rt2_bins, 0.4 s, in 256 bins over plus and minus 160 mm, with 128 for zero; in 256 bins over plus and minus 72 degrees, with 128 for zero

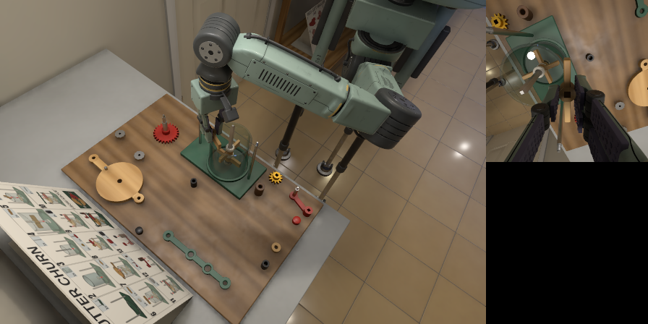R 629 -306 209, 1 0 -100, 76 -65 1, 18. Base. Camera 1068 -128 807, -54 -11 -84, -36 93 11

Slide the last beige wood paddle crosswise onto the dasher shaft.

0 107 138 148 128 128 161 233 128 128 128
